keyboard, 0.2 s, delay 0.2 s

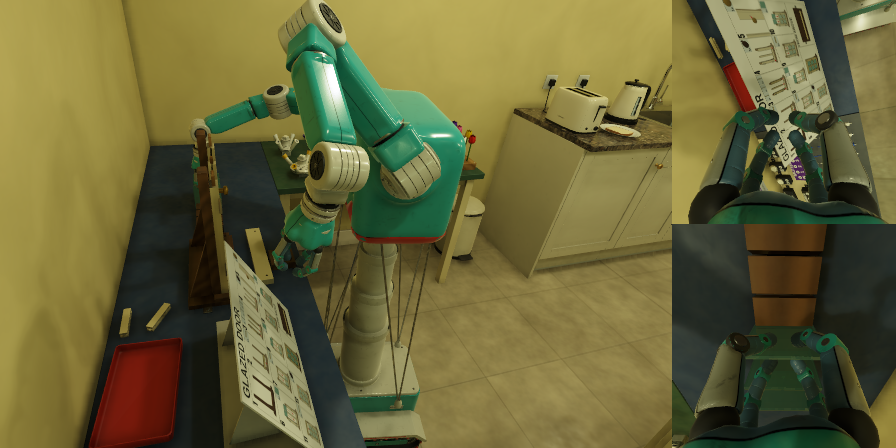R -430 725 1311, 1 100 -2, -88 2 47, 26, tips 0 -20 123, 20 0 123, 0 20 123, -20 0 123. L -45 445 549, -31 94 13, 76 16 63, 19, tips 0 16 123, 17 0 123, 0 -16 123, -17 0 123. Base. Camera 1585, 4 55 84, 100 -7 0

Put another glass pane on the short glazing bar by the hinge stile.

R> x7 thumb 0 4 0 index -5 0 0 middle 0 -5 0 ring 4 0 0 L> x1
